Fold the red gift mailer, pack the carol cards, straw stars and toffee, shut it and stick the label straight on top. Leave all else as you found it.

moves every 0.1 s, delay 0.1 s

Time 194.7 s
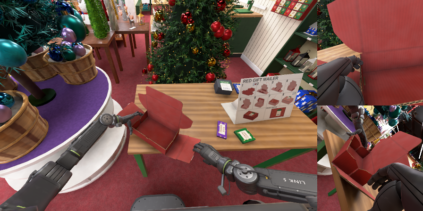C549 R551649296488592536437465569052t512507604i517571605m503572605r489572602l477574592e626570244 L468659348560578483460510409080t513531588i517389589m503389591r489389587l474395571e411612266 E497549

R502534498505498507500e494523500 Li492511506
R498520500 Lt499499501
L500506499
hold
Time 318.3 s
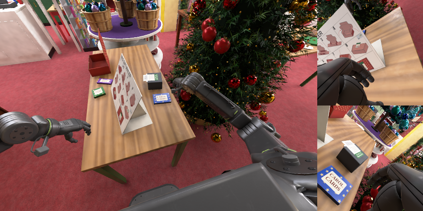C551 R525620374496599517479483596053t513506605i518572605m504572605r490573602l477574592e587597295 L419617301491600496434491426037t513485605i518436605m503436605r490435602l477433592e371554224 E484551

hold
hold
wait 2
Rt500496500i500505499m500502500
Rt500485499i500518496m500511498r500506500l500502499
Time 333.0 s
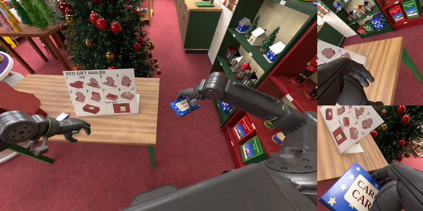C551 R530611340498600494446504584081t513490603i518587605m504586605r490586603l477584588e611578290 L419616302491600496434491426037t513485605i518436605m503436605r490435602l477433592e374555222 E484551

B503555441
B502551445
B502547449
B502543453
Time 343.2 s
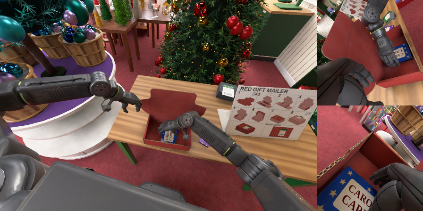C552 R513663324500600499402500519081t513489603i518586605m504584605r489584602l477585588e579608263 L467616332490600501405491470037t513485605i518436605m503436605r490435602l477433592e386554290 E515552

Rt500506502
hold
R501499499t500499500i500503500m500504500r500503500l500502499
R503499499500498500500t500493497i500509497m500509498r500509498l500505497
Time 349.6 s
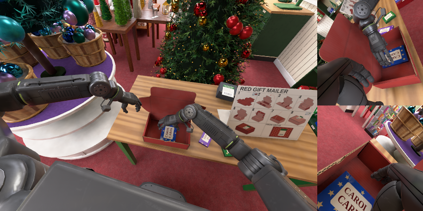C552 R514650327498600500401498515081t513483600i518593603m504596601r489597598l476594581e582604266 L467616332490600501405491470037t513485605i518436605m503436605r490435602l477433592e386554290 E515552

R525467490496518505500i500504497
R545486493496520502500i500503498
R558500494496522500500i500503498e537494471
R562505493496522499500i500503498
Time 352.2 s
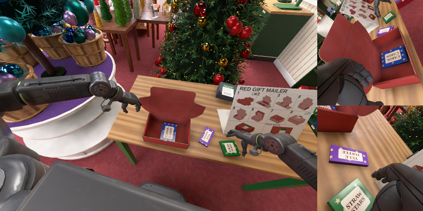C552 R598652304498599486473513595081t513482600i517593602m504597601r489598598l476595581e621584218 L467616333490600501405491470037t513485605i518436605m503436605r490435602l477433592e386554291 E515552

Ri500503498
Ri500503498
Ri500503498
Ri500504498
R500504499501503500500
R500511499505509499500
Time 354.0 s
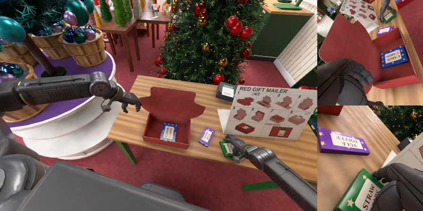C552 R598668304500600501497499600081t513482600i518595602m504597601r489598598l476595581e614595214 L467616333490600501405491470037t513485605i518436605m503436605r490435602l477433592e386555291 E515552

Rt500506503i500491503m500495503r500494503l500491506
Rt499511505i500490505m500489504r500488504
Rt500513504m500488503r500488503
Ri500492502m500490501r500490502l500495503
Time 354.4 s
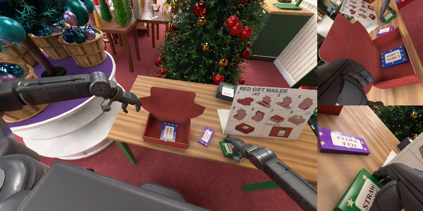C552 R598668304500600501497499600081t513490603i518589604m504588605r489587601l476587586e614595214 L467616333490600501405491470037t513485605i518436605m503436605r490435602l477433592e386554291 E515552

Rt500510502i500496501m500502500r500500501l500500501
Rt500522503i500491502m500501500
Rt500534502i500487502m500497500r500501500
Rt500530502i499484503m500493501r501494501
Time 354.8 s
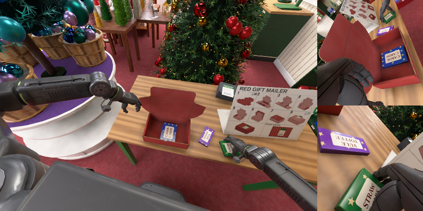C552 R598668304500600501497499600081t513495604i518588604m504588605r489588602l477585588e614595214 L467616333490600501405491470037t513485605i518436605m503436605r490435602l477433592e386554291 E515552

Rt501535499i499475504m500484501r501492502l500499501
Rl500495502
hold
Rm500487500r500495501
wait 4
R500493499499499500500
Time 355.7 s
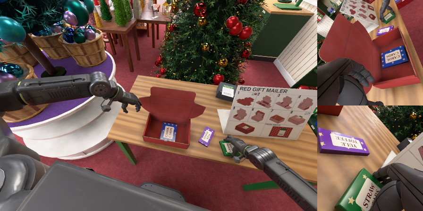C552 R598668304500600501497499600078t513496604i517587605m503586605r489586603l477580589e614594214 L467616333490600501405491470037t513485605i518436605m503436605r490435602l477433592e386555291 E515552

R500479499498498500500
R490470505498494500500
R472470513499489500500
R456475520501484501500
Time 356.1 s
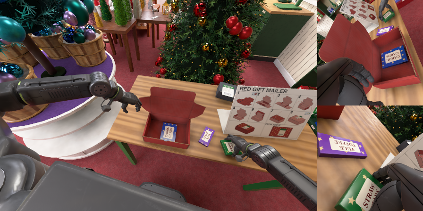C552 R596661305500600499493501600078t513496604i517587605m503586605r489586603l477580589e616591215 L467616333490600501405491470037t513485605i518436605m503436605r490435602l477433592e386555291 E515552

R447478524502481502500t499535499i500476503
R444478524502480502500
R443477523502479501500
R443477521502478501500
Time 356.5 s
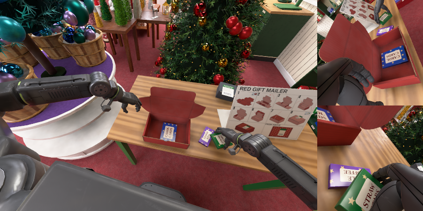C552 R578653313498600501471499596078t512495604i518587605m503586605r489586603l477580589e614596225 L467616333490600501405491470037t513485605i518436605m503436605r490435602l477433592e386554291 E515552

R442477518502478501500
R441479516502477501500e486507538
R440482514502477501500
R439485512502477500500
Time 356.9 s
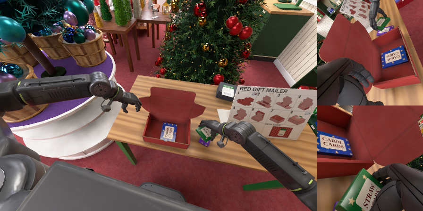C552 R558646320498600502447497584078t512495604i518586605m503586605r489586603l477580589e609599237 L467616333490600501405491470037t513485605i518436605m503436605r490435602l477433592e386554291 E515552

R438488510502477500500
R437489508502476500500
R437490506502476500500
R437490504502477500500
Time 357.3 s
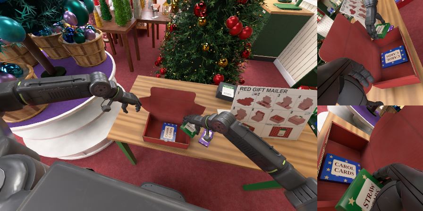C552 R537642324497600503425496566078t512495604i518586605m503586605r489586603l477580589e600602251 L467616333490600501405491470037t513485605i518436605m503436605r490435602l477433592e386554290 E515552

R437490502503477499500
R448491501503481500500
R469494500
R487497499
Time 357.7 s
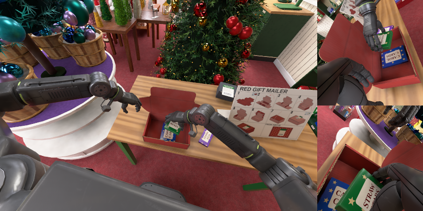C552 R517639325497600506411495545078t512495604i518586605m503586605r489586603l477580589e590603261 L467616332490600501405491470037t513485605i518436605m503436605r490435602l477433592e386554290 E515552

R498499498500499500500
hold
hold
hold
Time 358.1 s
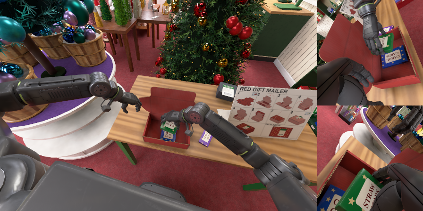C552 R515639325497600506410495543078t512495604i518586605m503586605r489586603l477580589e590603262 L467616332490600501405491470037t513485605i518436605m503436605r490435602l477433592e386554290 E515552

hold
hold
hold
R502499499
hold
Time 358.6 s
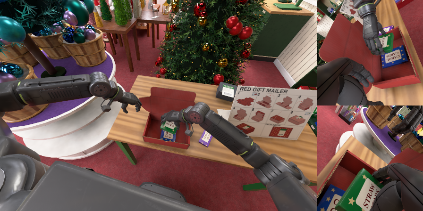C552 R515639325497600506410495543078t512495604i518586605m503586605r489586603l477580589e590603262 L467616332490600501405491470037t513485605i518436605m503436605r490435602l477433592e386554290 E515552

hold
hold
R494519499498495499500
R488539500496490498500
R488554502496489497500t501535500l500499501
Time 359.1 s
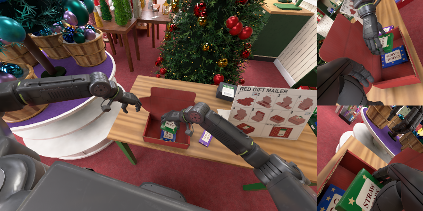C552 R514642325498600504409496541078t512495604i518586605m503586605r489586603l477580589e587604263 L467616333490600501405491470037t513485605i518436605m503436605r490435602l477433592e386555290 E515552

R494555504497493498500
R499546503
R501532501500499500500
R501517499
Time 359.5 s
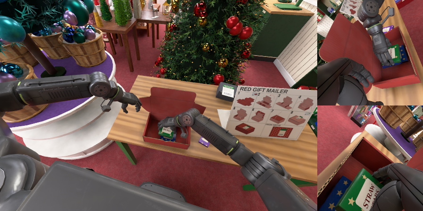C552 R512660327500600500406500533078t512495604i518586605m503586605r489586603l477580590e581607264 L467616332490600501405491470037t513485605i518436605m503436605r490435602l477433592e386554290 E515552

hold
hold
hold
R504500501
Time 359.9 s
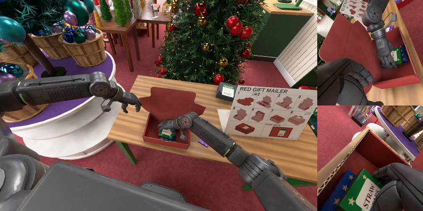C552 R512663327500600500405499533078t512495604i518586605m503585605r489586603l477579590e580607264 L467616332490600501405491470037t513485605i518436605m503436605r490435602l477433592e386554290 E515552

R506500503500500499500
R508502503
R507503502
hold
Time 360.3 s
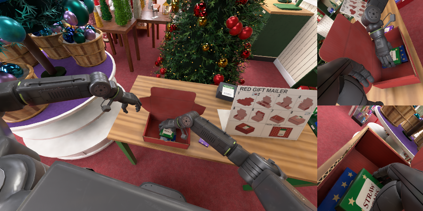C552 R513663328500600500405500532078t512495604i518586605m504586605r489586603l477579590e580607264 L467616333490600501405491470037t513485605i518436605m503436605r490435602l477433592e386554290 E515552

hold
hold
R503503500499500499500t501526501i499483503m500490501r500497500
Rt500509501i499494501m500497500r500499500
Rt500499500i500501500m500501500r500501500l500501500
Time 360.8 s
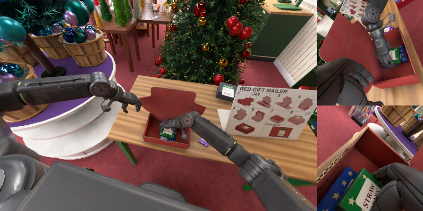C552 R514663328499600500405499532079t513495604i518587605m504586605r490587602l477580590e580607264 L467616333490600501405491470037t513485605i518436605m503436605r490435602l477433592e387555291 E515552

R502502499t500499500m500501500
Rt500499500i500500501m500501500r500501500l500502499
Rt500499500i500499500m500502500r500502500l499503499
Rt500496499i500501499m500505499r500506497l500504498
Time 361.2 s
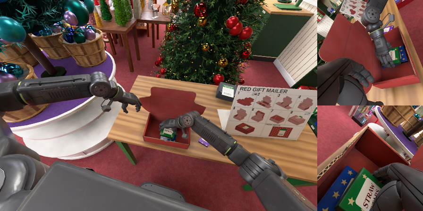C552 R514664328500600500405500532081t512492604i518592603m504589605r490589602l478580590e580607264 L467616333490600501405491470037t513485605i518436605m503436605r490435602l477433592e386555291 E515552

Rt500491496i499505497m499508497r500509495l499514491
Rt500491495i499505496m499505497r500506497l500511493
Rt500495498i499505496r500502499l499506496
Rt501500500i500503498r500499501l499503498
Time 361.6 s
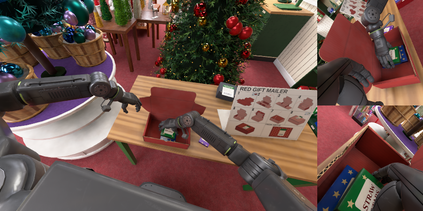C552 R514664328500600500405500532081t513483600i517594602m503595602r490597598l477591584e580607264 L467616332490600501405491470037t513485605i518436605m503436605r490435602l477433592e386554290 E515552

Rl499503498
Rt500501500
Ri500502499
hold
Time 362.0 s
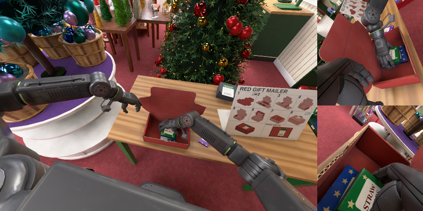C552 R514664328501600500405501532081t513484600i517593602m503595602r490596599l476594582e580607264 L467616332490600501405491470037t513485605i518436605m503436605r490435602l477433592e386554290 E515552

Ri500502499
R501497499
R500485498500500501500
R500469497500499502500
R499453495499499504500
R501447493499498506500
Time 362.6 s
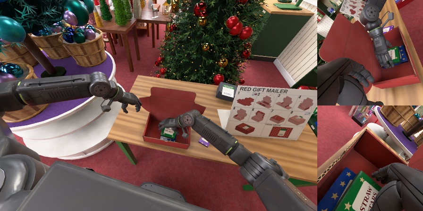C552 R514660328500600500405500532081t513484600i517593602m503595602r490596599l476594582e582606264 L467616332490600501405491470037t513485605i518436605m503436605r490435602l477433592e386554290 E515552

R512454493498499506500
R526468494498501504500
R543483496498503502500
R554494496498504500500
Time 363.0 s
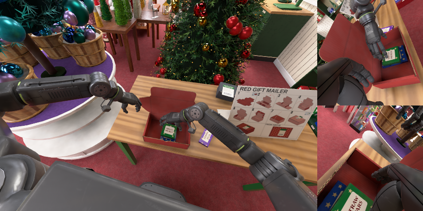C552 R517644326494600499405495531081t513484600i517593602m503595602r490596599l476594582e589602263 L467616332490600501405491470037t513485605i518436605m503436605r490435602l477433592e386554290 E515552

R560500495498505498500
R561502494498506497500
R561504492498506497500e530487478
R561505491499506497500
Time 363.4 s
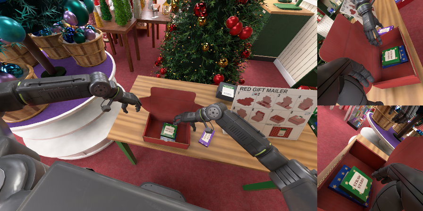C552 R539643324495600497408497538081t513484600i517593602m503595602r490596599l476594582e602598254 L467616332490600501405491470037t513485605i518436605m503436605r490435602l477433592e386555290 E515552

R560508491499507497500
R559512492500507496500
R557518496500509495500
R553522498500509494500
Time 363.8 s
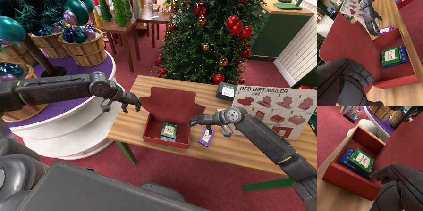C552 R560646322498600496411500545081t513484600i517593602m503595602r490596599l476594582e609594246 L467616332490600501405491470037t513485605i518436605m503436605r490435602l477433592e386554290 E515552

R537517500500507495500
hold
hold
hold
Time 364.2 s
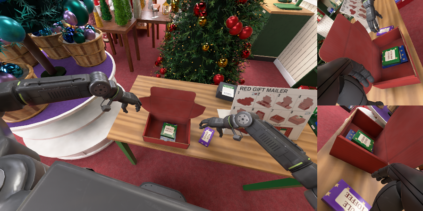C552 R571652322503600496414504552081t513484600i517593602m503595602r490596599l476594582e610594244 L467616333490600501405491470037t513485605i518436605m503436605r490435602l477433592e386554290 E515552

hold
R500500499
hold
R500508500502502501500t500506503i500491503m500495503r500494503l500492505
R501522501504505502500t500511504m500490503r500488503
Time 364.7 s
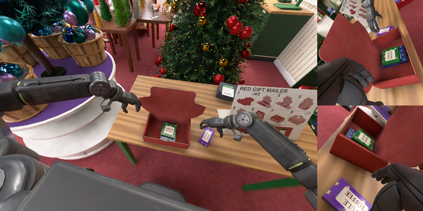C552 R571652322503600496415505552081t513484600i517593602m503595602r490596599l476594582e611594244 L467616333490600501405491470037t513485605i518436605m503436605r490435602l477433592e386554290 E515552

R502532501504506503500t500511504m500489503r500489502
R501532500t500501500i501501500m500501500r500495500l500497502
R500527500502502501500t500509502i500496500m500500501r500498500l500497502
R500523499t500498500i500501499m500496500l500501500
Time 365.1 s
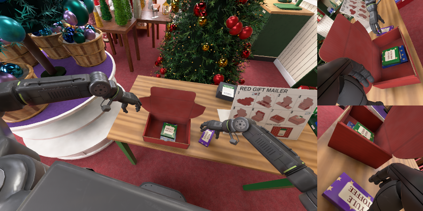C552 R572662323500600499418500557080t513493604i517582606m503588605r490584602l476585587e607599242 L467616333490600501405491470037t513485605i518436605m503436605r490435602l477433592e386554290 E515552

R500517499i500501499l500498501
Rt500500499
Rt500515502i500496501m500499501
Rt500502500i500501500m500500501
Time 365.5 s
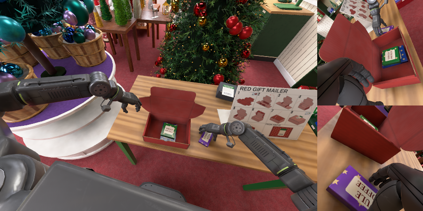C552 R572667323500600500418500557075t513495605i517582606m503583605r490583602l477582589e606600242 L467616333490600501405491470037t513485605i518436605m503436605r490435602l477433592e386554290 E515552

R500500499
Rt500495499m500500499
Rt500504499i500496499m500495499r500494500l500495502
Rt500511500i500490500m500490500r500489500l500489503
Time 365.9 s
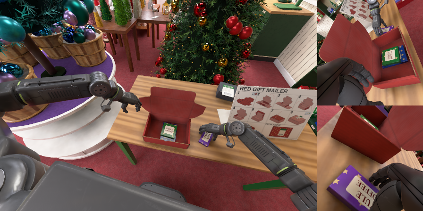C552 R572667323500600501418500557073t513497605i517583606m503582605r490583602l477582589e606600242 L467616333490600501405491470037t513485605i518436605m503436605r490435602l477433592e386554290 E515552

Rt500512500i500490500m500487501r500488500l500489502
Rt500503500i500499500m500495501r500495500l500498500
Rt500509500i500496500m500498500r500497500l500501499
Rt501521497i500490499m500496499l500501499
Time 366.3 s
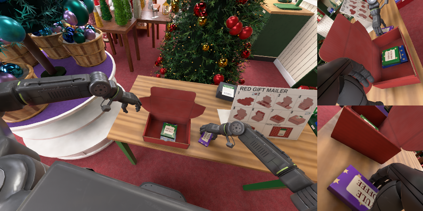C552 R572667323500600501418500557055t513506605i517574606m503573606r490572602l477571592e606600242 L467616333490600501405491470037t513485605i518436605m503436605r490435602l477433592e386554290 E515552

Rt502533493i500483498m500492498r500496500
Rm500491499r500495500
Rt502533492i500480498m501488499l499498500
Rr500494500l499497500
hold
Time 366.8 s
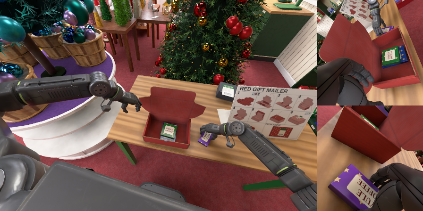C552 R572667323500600501418500557050t514509605i518572605m503572605r489572602l477568591e606600242 L467616333490600501405491470037t513485605i518436605m503436605r490435602l477433592e386554290 E515552

Rt501533491
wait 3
Rt501532492i499481498m500490498
R500493499t501530493i499482498
R500480499499499500500t500528494i500483499r501495500
R493467499499497501500t500527494i500484498m500491499
R480460497498494503500t500526495
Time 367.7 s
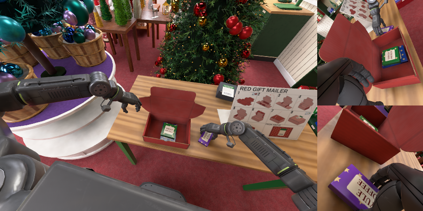C552 R572665323500600500418500557050t514509605i517572605m503572605r489572602l477568591e606600242 L467616332490600501405491470037t513485605i518436605m503436605r490435602l477433592e386554290 E515552

R466458495497491504500r500496499
R457459494497489504500i500485499m501492499e500491514
R451463494497488504500
R447469496498488504500t500528494r500496500
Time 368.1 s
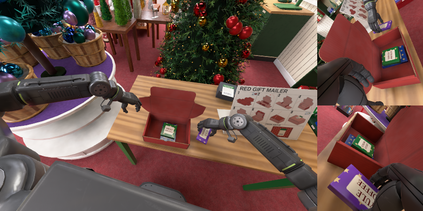C552 R560650321497600497412499548050t513509605i517572605m503572605r490572602l477568591e608596246 L467616333490600501405491470037t513485605i518436605m503436605r490435602l477433592e386554290 E515552

R444476500500489503500t500532492i500483498m500491498r500495500
R442482504501491502500t501534491i500482497m500490498
R441487506502492501500
R440490507503492500500i500481498
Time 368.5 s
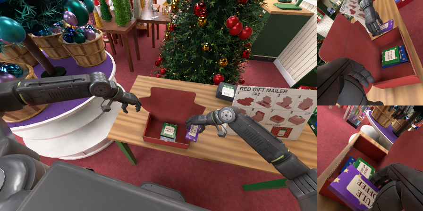C552 R544643321495600496407496537050t513509605i518572605m503572605r489572602l477568591e604597252 L467616332490600501405491470037t513485605i518436605m503436605r490435602l477433592e386555290 E515552

R439492507504492500500t501533492i499482498
R439492506505493500500t500530493i499483499m500491499r501495500
R450493504504495500500t500528494i500485499
R470495501t500526495i500486499m501492499r501496500
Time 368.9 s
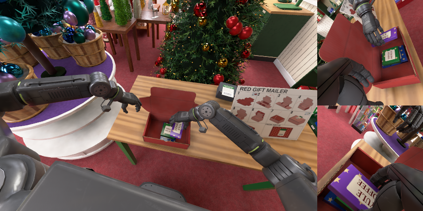C552 R520640325495600500404495528050t513509605i517572605m503572605r490572602l477568591e591600264 L467616332490600501405491470037t513485605i518436605m503436605r490435602l477433592e386554290 E515552

Rt500525495
R498499499501499501500
Rt500526495i500485499m500492499
Rt500529494i500484499m500491499
